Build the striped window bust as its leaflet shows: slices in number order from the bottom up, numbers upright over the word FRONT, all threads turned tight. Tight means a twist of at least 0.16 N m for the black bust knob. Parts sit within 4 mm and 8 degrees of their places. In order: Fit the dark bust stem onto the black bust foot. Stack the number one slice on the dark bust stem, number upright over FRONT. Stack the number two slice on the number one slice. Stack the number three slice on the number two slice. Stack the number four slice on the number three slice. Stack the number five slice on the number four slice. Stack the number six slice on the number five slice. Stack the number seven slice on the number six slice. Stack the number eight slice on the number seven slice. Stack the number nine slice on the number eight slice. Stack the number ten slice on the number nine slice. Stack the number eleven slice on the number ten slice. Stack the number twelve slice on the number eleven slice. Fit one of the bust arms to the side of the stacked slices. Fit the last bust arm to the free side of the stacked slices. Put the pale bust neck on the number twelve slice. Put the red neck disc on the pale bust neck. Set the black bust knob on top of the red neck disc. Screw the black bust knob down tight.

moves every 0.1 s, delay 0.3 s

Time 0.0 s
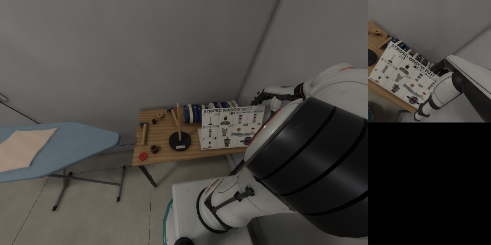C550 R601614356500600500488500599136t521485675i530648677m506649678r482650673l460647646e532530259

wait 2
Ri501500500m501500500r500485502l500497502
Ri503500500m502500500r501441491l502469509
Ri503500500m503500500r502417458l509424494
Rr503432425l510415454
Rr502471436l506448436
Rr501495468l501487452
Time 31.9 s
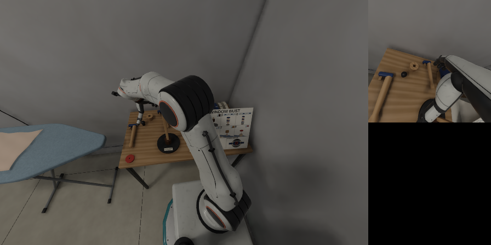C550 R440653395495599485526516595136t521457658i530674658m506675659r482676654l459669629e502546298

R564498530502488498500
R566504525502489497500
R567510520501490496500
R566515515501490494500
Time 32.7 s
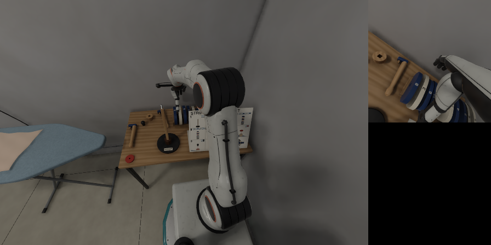C550 R492654422510598485490516598136t521457658i530674658m506675659r482676654l459669629e521545307

R526509503501497497500
R514505501501498498500
R506501500501499498500
R502499499
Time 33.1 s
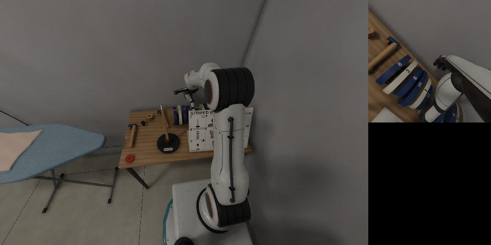C550 R516662425520597488478517596136t521457658i530674658m506675659r482676654l459669629e527546310

hold
hold
hold
hold
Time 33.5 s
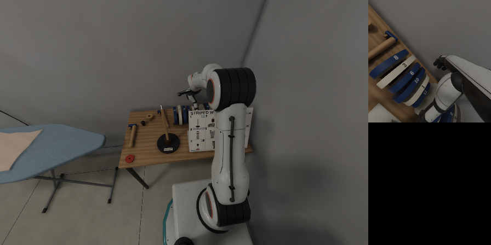C550 R520664425522597489477516596136t521457658i530674658m506675659r482676654l459669629e528546311

hold
R500499499
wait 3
R500508499
R500519499500500501500
R500532500499500501500
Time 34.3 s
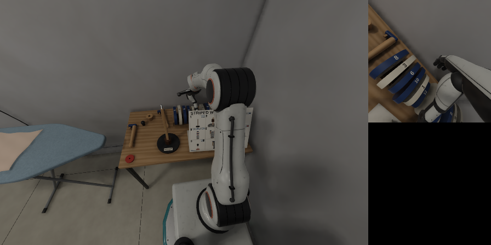C550 R519664425522597489477516596136t521457658i530674658m506675659r482676654l459669629e528546311

R500541500
R499542500500500501500
R500536499
R500526499
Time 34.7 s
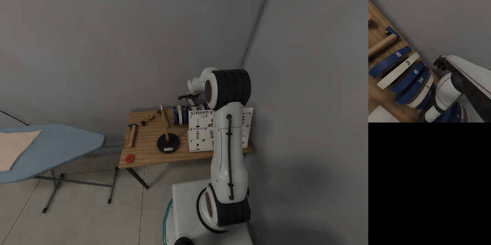C550 R519674426522597488477517596136t521457658i530674658m506675659r482676654l459669629e528549314

R500516499
R500506499
hold
hold
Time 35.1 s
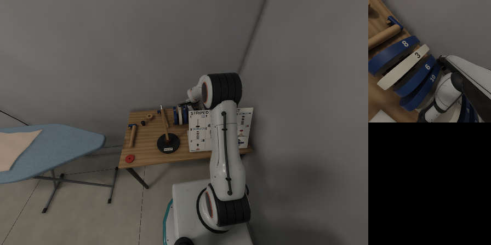C550 R519689425521597487477517596136t521457658i530674658m506675659r482676654l459669629e527555321

hold
R500499503t500502502i500497503m500497503r500497503l501495505
R500499507t500510506i500491507m500492507r500492507l501490509
R499499509t500513508i500487510m500488510r500488510l501487511
R499499510t500501503i500487510m500488510r500488510l500488509
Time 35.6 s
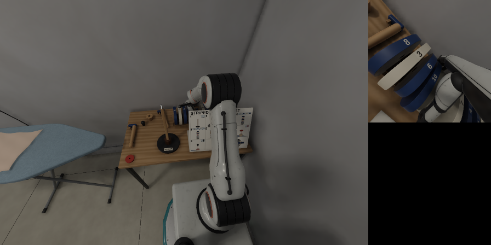C550 R519690425521597488477517596136t521457658i530674658m506675659r482676654l459669629e527556322

R499500509t500493496i500488509m500488509r500488509l500488508
R500499507i500488508m500487508r500487508l500491506
R500499504t500496496i500490505m500491503r500492504l500497502
Rt500506504i500499499m500501498l500502499
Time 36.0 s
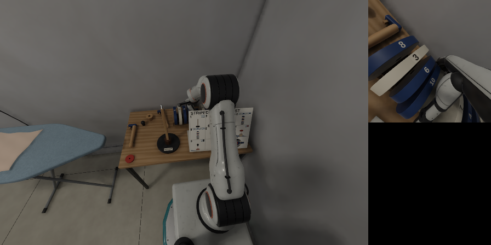C550 R518690429521597487477517596136t521466665i530662669m506663670r482664664l460655641e527558324

Rt500507505
Rt500509505i500501499m500502499r500498501l500501500
hold
Rt500504501
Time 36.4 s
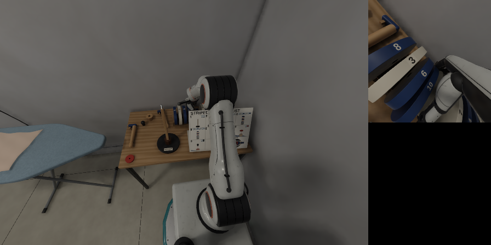C550 R518690432521597488477517596136t521458659i530650676m506652675r482652671l460647646e527559326

Rt500503501i500498501m500498501r500499501
Rt500501501i500501500m500500501
Rt500506505i500499502m500497503r500498500l500499501
Rt500511508i500498502
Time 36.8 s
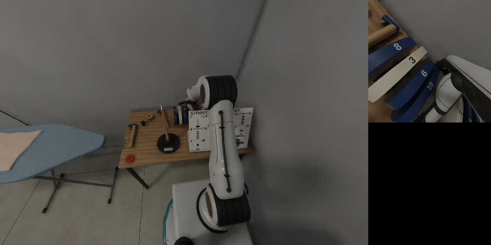C550 R518690431521597488477517596136t521468665i530651675m506654674r483650672l460647646e527559326

Rt500509505i500496502m500495502
Rt500502499i500496501m500499500r500498500l500498501
Rt501511500i500492502m500495500
Rt501522504i500488503m500492501
Rt501525505i500491502m500491501
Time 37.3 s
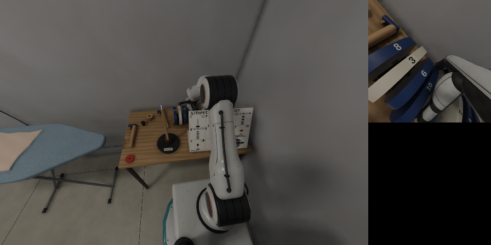C550 R518689432521597488477517596136t521477672i530649677m506651677r483648672l460646646e527559325

Rt501523505i500494501m500485502r500498500l500499501
Rt500524504i500501500m500481502r500496500l500497502
Rt500522503i500502499m501477502r500495500
Rt498516502i500504499m501480503r500494501l500497501
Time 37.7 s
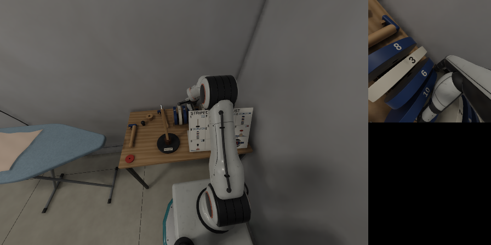C550 R518689431521597488477517596135t521485672i529631682m506652677r483647672l460645647e527559326

Rt497506500i500506499m501482503
Rt497499499i500509498m501484503r501497501
Rt497494497m501485502r501501500
Rt497492497i500506498m500487502r501503499
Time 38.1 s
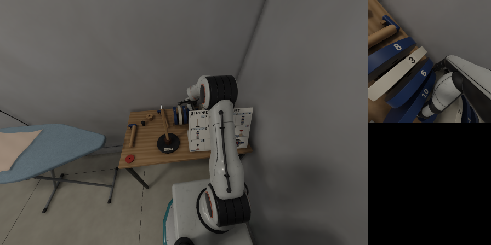C550 R518689431521597487477518596131t523491675i530630681m505657676r482643672l460641649e527559326

Rt498498499i500502500m500484502
Rt499506502i500510498m500489502r500507499l501502499
Rt499509502i501513495m500492501r498514496l497511494
Ri501507498r498514496l495509496
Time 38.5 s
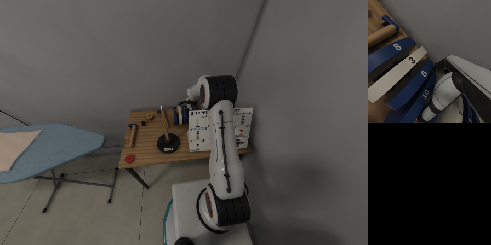C550 R518690431521597488477517596136t521482672i530639679m506651677r483642672l460640649e527559326

Rt499506501i501506498r498514495l494507496
Ri501506498m501489502r498514495l496505496
Rt498504501i501507497r499512495
Ri501506497r499509496l498508494
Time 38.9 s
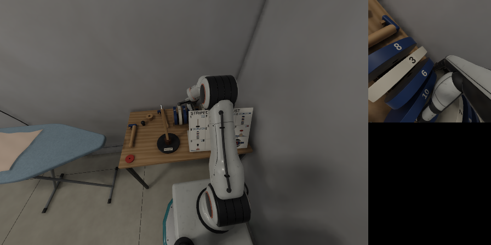C550 R518690431521597488477517596136t521483673i530648677m506651677r481656669l458649644e527559325

Ri500506497r500507497l497510493
Rr500505498l497509493
hold
hold
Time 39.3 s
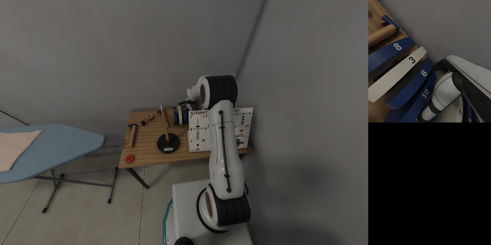C550 R518689432521597488477517596136t521483673i531653675m506651678r479672663l453655640e527559325

R501495499
R501490499
R500486500
R500486499
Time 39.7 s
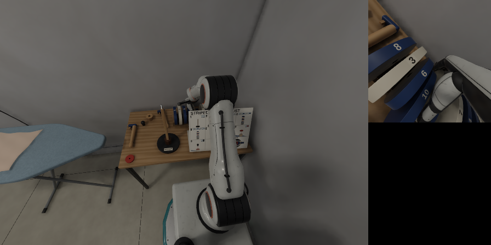C550 R518690432521597488477516596136t520481672i531653675m506649678r479676661l451661636e527559325

R500490499
hold
R501498500
hold
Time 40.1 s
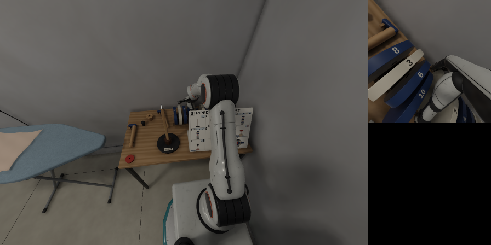C550 R518685431521597488477517596136t520480672i531653675m506649678r479677661l451661636e527557324

hold
hold
R500493499
R500487499
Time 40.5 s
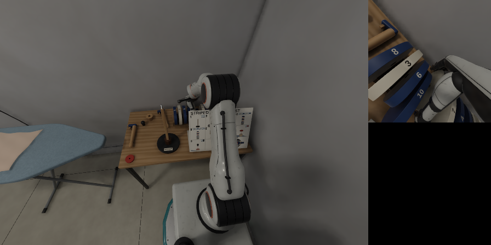C550 R518684432521597488477517596136t520480672i531653675m506649678r479677661l451661636e527557323

R500476499
R500468499
R500465500
R501469499
R501478499
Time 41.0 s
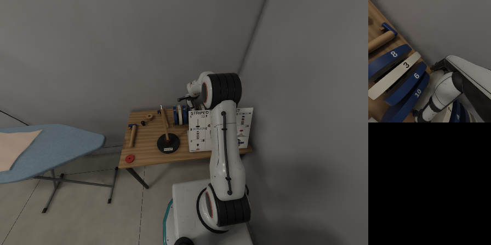C550 R518679431521597488477517596136t520480672i531653675m506649678r479677661l451661636e527555321

R501485499
R500493499
hold
hold
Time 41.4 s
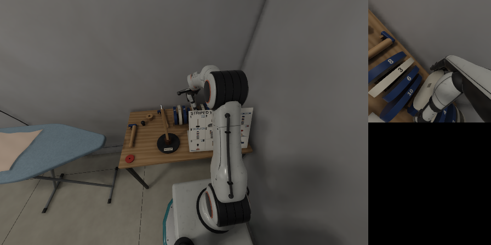C550 R518666432521597489477516596136t520480672i531653675m506649678r479677661l451661636e528550316

hold
R501497499
R501491499e500493501
R500483500e500485501
R500477500e500480501
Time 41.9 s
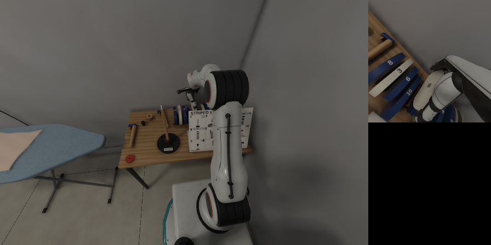C550 R518665431521597488477517596136t520480672i531653675m506649678r479677661l451661636e528550316

R500474499e500478499
R501473499e500478498
R501475499e500479499
R501479499e500480501
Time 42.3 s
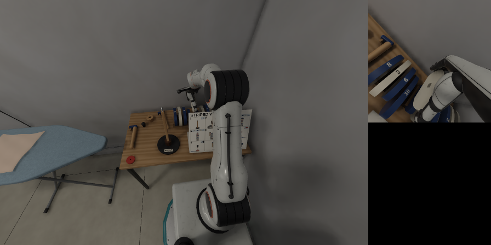C550 R518664432521597488477517596136t520480672i531653675m506649678r479677661l451661636e528550316

R500479499e500480501
R500479499e500480501
R500478499e500480501
R500479499e500480501
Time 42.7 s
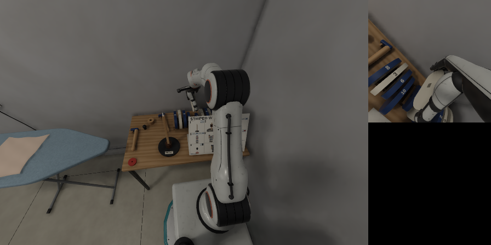C550 R518663432521597488477517596136t520480672i531653675m506649678r479677661l451661636e528550315

R501482499e500481502
R501489499e500486503
hold
hold
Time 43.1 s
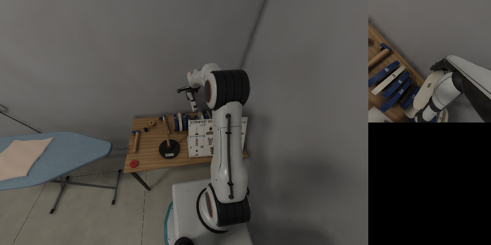C550 R518663432521597488477517596136t520480672i531653675m506649678r479677661l451661636e528550315

hold
hold
hold
R499495496499497497500
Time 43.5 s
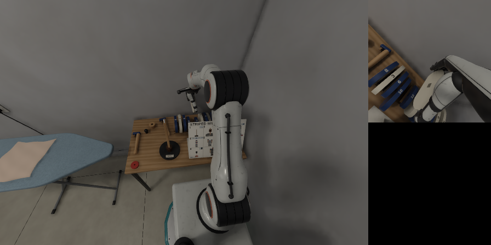C550 R518665432521597488477517596136t520480672i531653675m506649678r479677661l451661636e528550316

R499492492498494495500
R497486486497489491500
R497483480495484487500
R497479478494482484500
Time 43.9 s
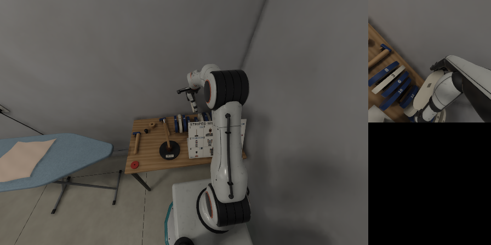C550 R518665431523597488476518595136t520480672i531653675m506649678r479677661l451661636e527550316

R499477477493481483500
R502476476493481483500
R504475476493481483500
R505474477493481483500
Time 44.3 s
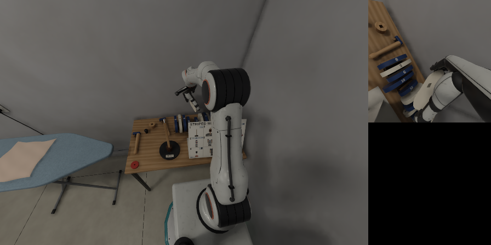C550 R518658424542590489460529587136t520480672i531653675m506649678r479677661l451661636e525547311

R506474477492481483500
R506475476492482483500
R506474476492482482500
R506475476492482482500
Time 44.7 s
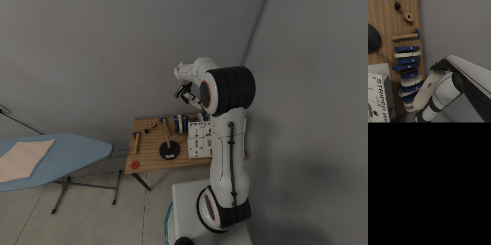C550 R520647415565576497446548569136t520481672i531653675m506649678r479677661l451661636e523542303

R505476475491482482500
R504477475491482482500
R503477476491482483500
R502478476491483483500
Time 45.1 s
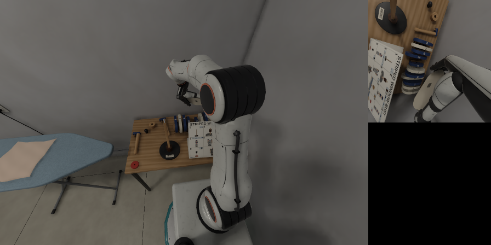C550 R523635405581558511445569547136t520481672i531653675m506649678r479677661l451661636e523538295

R501480476490484482500
R499482476490484482500
R498483477490484482500
R497483477490484482500
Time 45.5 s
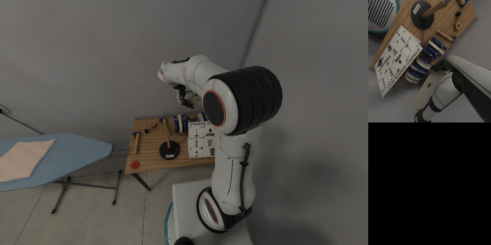C550 R525625396587539529454586522136t520481672i531653675m506649678r479677661l451661636e523535286

R495485478491484482500
R493487478491484481500
R492488478490485481500
R490488479490485481500
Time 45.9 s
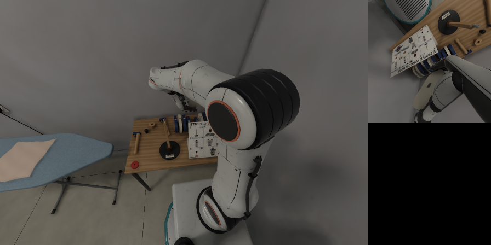C550 R523616388585521548476597499136t520481672i531653675m506649678r479677661l451661636e524533279

R489489480491485481500
R487492480492485481500
R486493480492485481500
R484494480492485481500
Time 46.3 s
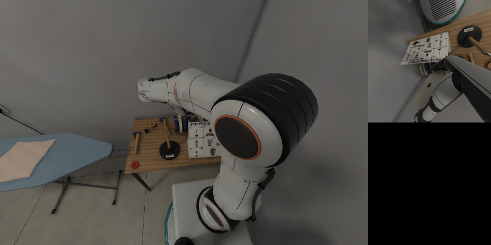C550 R519610380574508567506598482136t520481672i531653675m506649678r479677661l451661636e525532273

R483495480492485480500
R481497481493486480500
R480499482494486480500
R479501482494485480500
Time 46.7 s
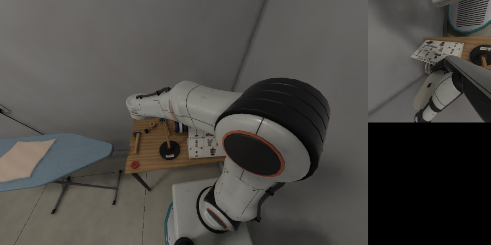C550 R511607372556499583538589475136t520481672i531653675m506649678r479677661l451661636e526531269

R478502482494485480500
R477503482494485480500
R476506482495485480500
R476508482495486480500
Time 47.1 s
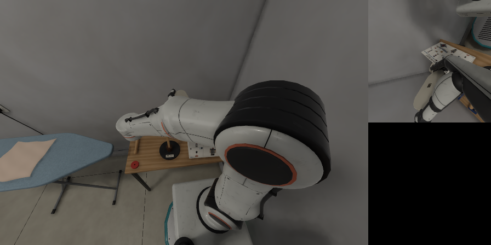C550 R501606365534495594568570479136t519481672i531653675m506649678r479677661l451661636e525531267

R476510484495486480500
R476514485494486479500
R477517485494486479500
R478520485494486480500
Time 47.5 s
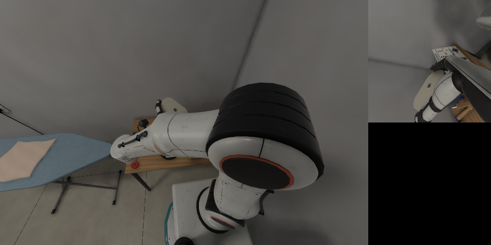C550 R488608357511498599589544491136t519481672i531653675m506649678r479677661l451661636e521532267

R479522486494487480500
R481521489494488481500
R484517491494490484500
R490512493496493489500
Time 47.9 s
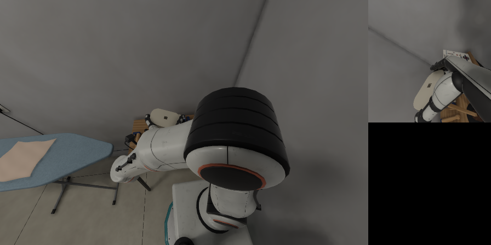C550 R476616351490508599599513509136t519481672i531653675m506649678r479677661l451661636e513533266

R494507496498496494500
R497503498498498497500
hold
hold
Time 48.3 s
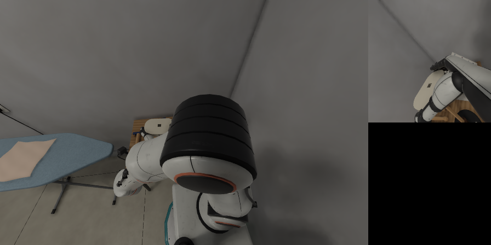C550 R468625346479519596597491523136t519481672i531653675m506649678r479677661l451661636e507535266

hold
hold
hold
R502499501
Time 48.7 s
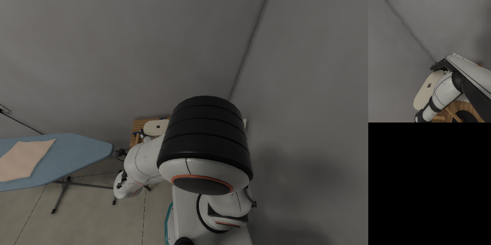C550 R467626346478521595596488525136t519481672i531653675m506649678r479677661l451661636e506535266

hold
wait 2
R503499506
R504499513501501500500
R506498525501502500500
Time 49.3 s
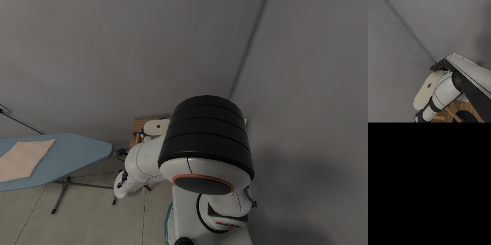C550 R467626346478521595596488525136t519481672i531653675m506649678r479677661l451661636e507535266

R507497534501503500500
R510497539501504500500
R509499537501504500500
R506504524
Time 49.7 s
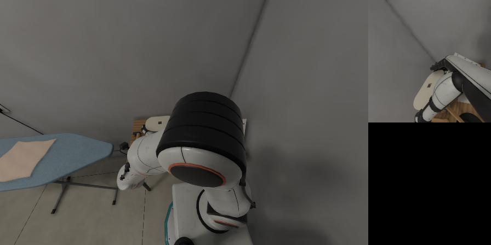C550 R469625354480520596597488523136t519481672i531653675m506649678r479677661l451661636e506535268

R503509509
R502510500
R502508499
R502506499
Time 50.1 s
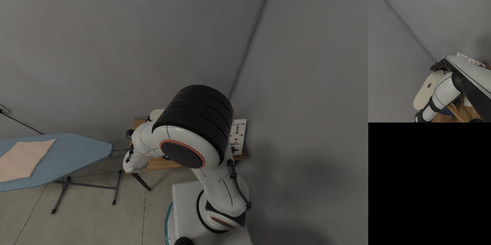C550 R472626367484519597597488519136t519481672i531653675m506649678r479677661l451661636e504537274

R501503500
R501501500
hold
hold
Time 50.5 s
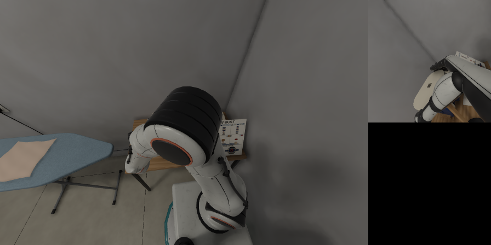C550 R472630367484519597597488519136t519481672i531653675m506649678r479677661l451661636e500539276

hold
R502503499502500502500
R503508498503500505500
R504512497505500506500
R504513497506500506500
